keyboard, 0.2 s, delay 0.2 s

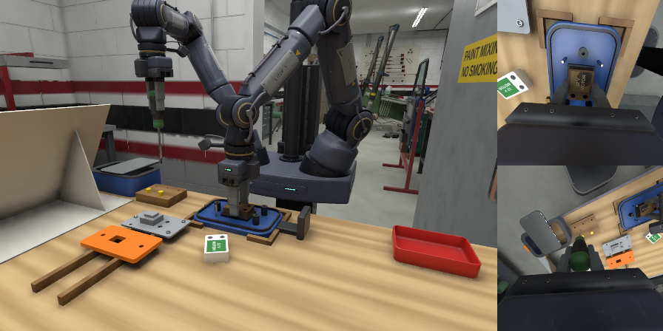R -248 56 773, -1 100 -1, 73 0 -69, 29. L -20 280 617, -1 100 0, 40 1 92, 43. Base. Camera 1198, 0 28 96, 100 -1 0

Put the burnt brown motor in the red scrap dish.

R> x29 L> r8 x10
